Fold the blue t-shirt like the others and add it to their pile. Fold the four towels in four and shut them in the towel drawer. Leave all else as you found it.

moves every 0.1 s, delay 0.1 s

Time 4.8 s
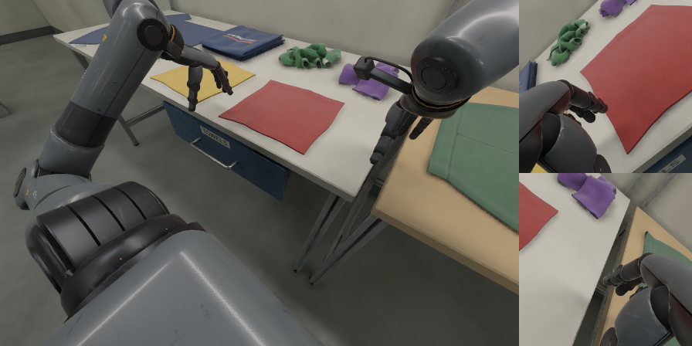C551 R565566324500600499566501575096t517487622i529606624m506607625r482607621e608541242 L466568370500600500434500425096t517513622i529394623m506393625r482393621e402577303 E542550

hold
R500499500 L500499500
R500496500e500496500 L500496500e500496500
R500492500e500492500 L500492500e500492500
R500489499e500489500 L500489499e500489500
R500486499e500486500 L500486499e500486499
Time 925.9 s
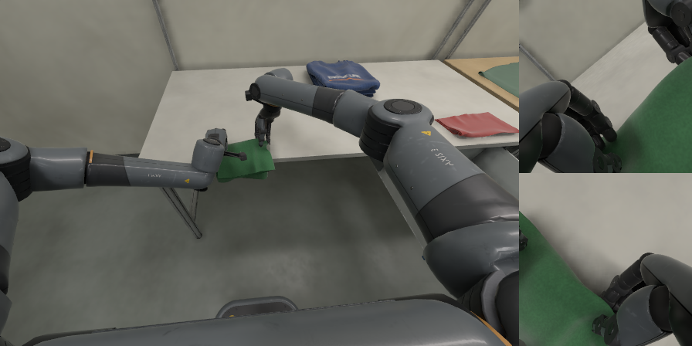C553 R502627383495581442478556580001t519543622i525560625m506560627r487550621e559557317 L468628377496594534510535407013t517468623i525439624m506438625r486438621e401555292 E495552

R500501505503499500500 L499501512
R500501506503500500500 L498500513
R500502505503500500500 L498500513t500500501
R500502505503499500500 L499500513500501499500
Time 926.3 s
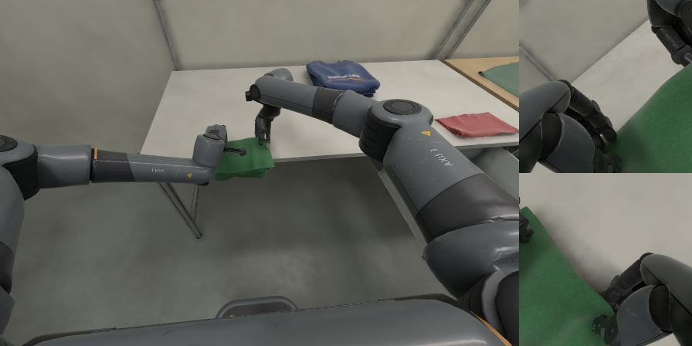C553 R502627385496584445478553582001t519543622i525560625m506560627r487550621e559557317 L468628382496594534510534407013t517468624i525439624m506438625r486438621e402556294 E495552

R500502505503499500500 L499500513
R500502505503499500500 L499501513e506500504
R500502505503500499500 L499501511e506499504
R500501505503500500500 L499501510e505498504
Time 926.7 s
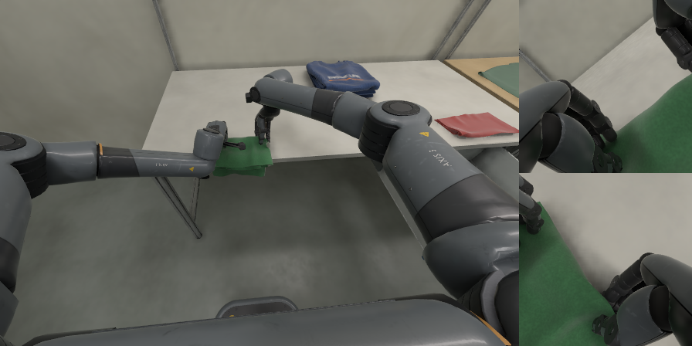C553 R502628388497586449477549584001t519543622i525560625m506560627r487550621e558557317 L467628387497594534509534406013t517468624i525439624m506438625r486438621e405556295 E495552

R500501504502499500500 L499501509t499500499e504500503
L499501506e502502501
R500501502501500500500 L499501504
hold
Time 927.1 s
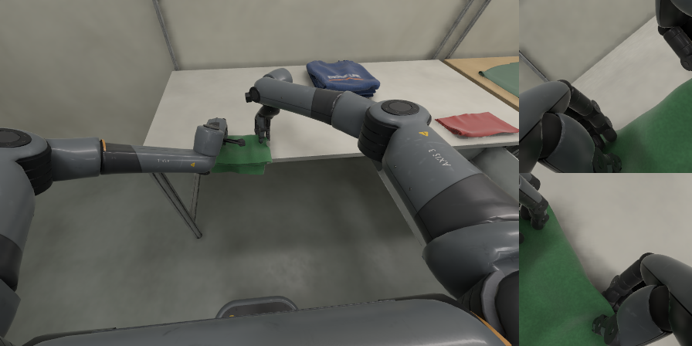C553 R502628389497587451476547585001t519543622i525560625m506560627r487550621e558557317 L467628390497594534509534406013t517468623i525439624m506438625r486438621e406556296 E495552

R500501500
hold
Lt500499500
Rt503532482i498475489m500484492r500501500
Rt501515492i499488494m500494495r499510501
Rt498488501i501506499m500509498r498521501
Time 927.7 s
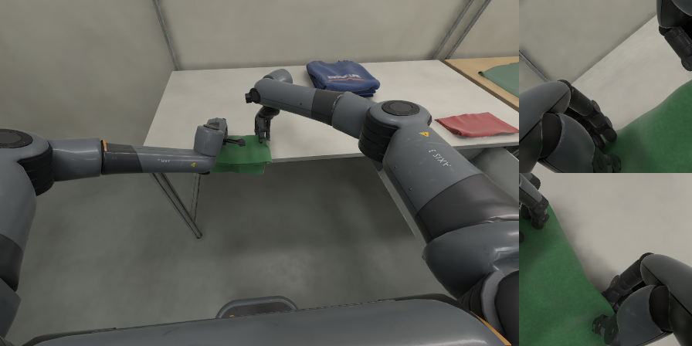C553 R502628389497587451476547585001t519543622i525561625m506560627r487552621e558557317 L467628390497594534509534406013t517468623i525439624m506438625r486438621e406556296 E495552

Rt498475502i501515499m500515498r498523501
Rt498473502i502516500m500515499r499515499
Rt499480501r499508499
Rt500493500i500503500m500503500 L500500500
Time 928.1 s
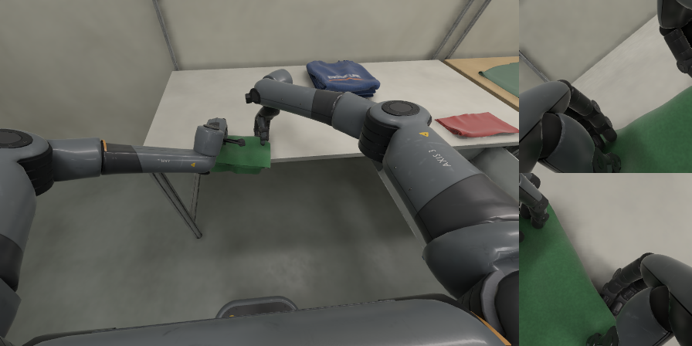C553 R502628389497587451476547585042t517517624i526576625m506576624r485574621e558557317 L467628390497594534509534406012t517467623i525439624m506438625r486438621e406556296 E495552

Rt500501500
Rt500502500m500499500 Lt500501501
hold
hold
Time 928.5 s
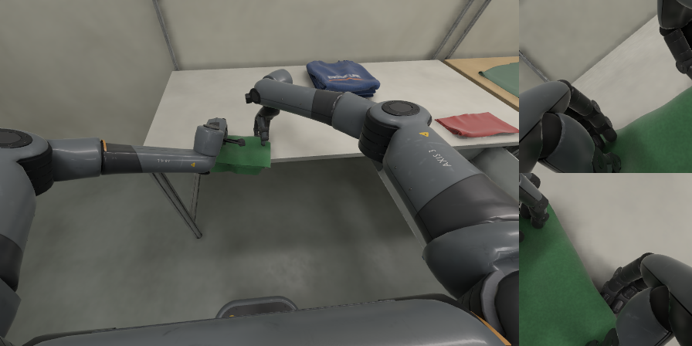C553 R502628389497587451476547585042t517517624i526576625m506576624r485576621e559557317 L467628390497594534509534406012t517467624i525439624m506438625r486438621e406556296 E495552

hold
Lt500501500
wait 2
R500495501501500500500 L499497500t500505500i500496501m500496500r500496500
R500489503502500500500 L499494499t500512500i501491501m500491500r499491500
R501483504503500500500 L499489498t500517499i501488500m500489499r499489500
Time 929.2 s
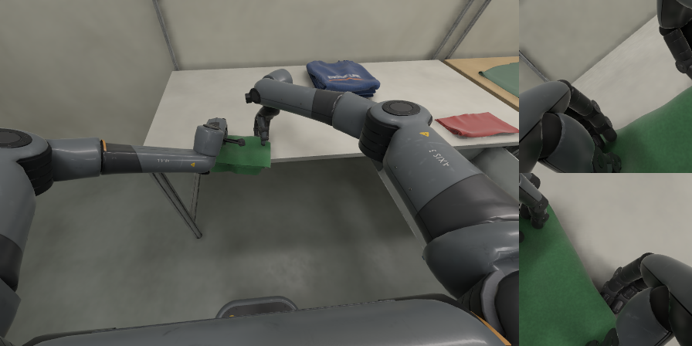C553 R502627389497588452476546586042t517517624i526576625m506576624r485576621e559556317 L467627390497594534509534406016t517469624i525437625m506436625r486436621e405555295 E495552

R502479503504501500500 L498486497500501501500t500516499m500492500
R502477501506501500500 L499484496t500508499
R503477500508500501500 L499484494501501500500t500499500
R504479497510500501500e527484495 L499485491503501500500t500496501
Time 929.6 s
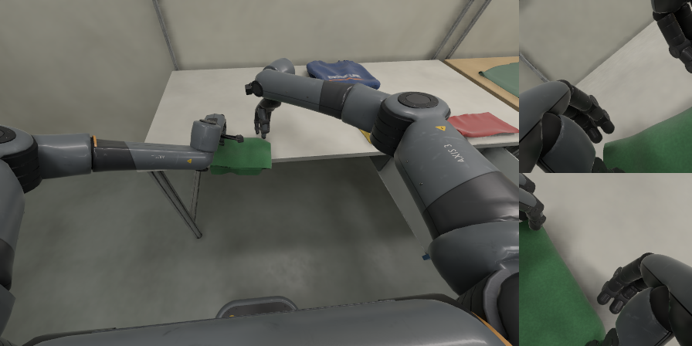C553 R503618390497591459477539589042t517517624i526576625m506576624r485576621e567551316 L466621388497594534508534406042t517485623i526426624m506427625r485427621e402551294 E495552

R505480494513500501500 L499486488504501500500t500496501
R506481489514500502500 L499487484505501500500
R507484485514500502500 L499488481505502501500
R507486484514500502500 L500489480505502501500
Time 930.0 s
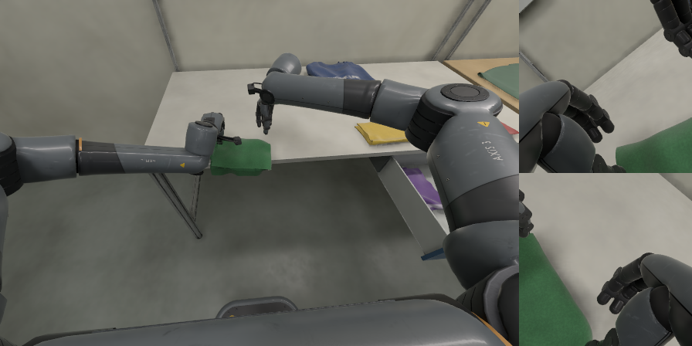C553 R505611388495597478477520595042t517517624i526576625m506576624r485576621e582547312 L466616382497591540506541409038t517481624i526426624m506427625r485426621e397551290 E495552

R507490483514500502500 L500492480505501500500
R506495483514500502500 L500496481505501500500e491500492
R505499483514501502500e524504485 L501499481506501500500e494501494
R505501481514501502500e521503486 L501501481507501500500
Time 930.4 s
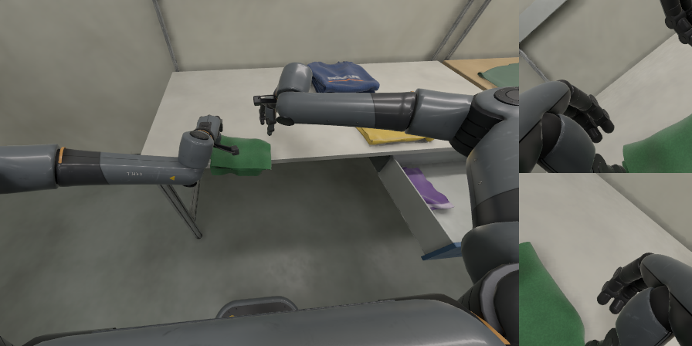C553 R508606381492600500477498597042t517517624i526576625m506576624r485576621e594546306 L466611374498588548504548412038t517480624i526426624m506427625r485426621e393549286 E495552

R505502479514501502500 L500502481507501501500
R504505477514500502500 L501503480507501501500
R504507476514500502500 L501504480507501500500
R504507477514501502500 L501504481507501500500
